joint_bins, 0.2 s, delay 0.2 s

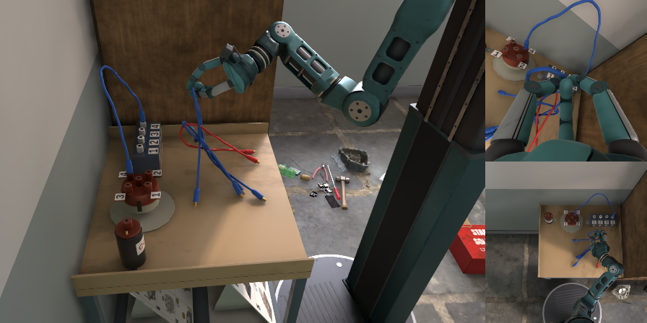R joints 49 6 113 66 -92 47, 503 -210 251, 87 -19 -46, -19 -98 4, 6, tips 0 -9 152, 10 6 154, 12 -7 130. Torso joints 815. Base. Camera 659 632 705, -26 -74 -62, -96 29 5

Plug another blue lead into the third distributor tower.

123 135 133 136 115 137 0 128 128 128 128 128 128 128 128 128 128 128 128 128
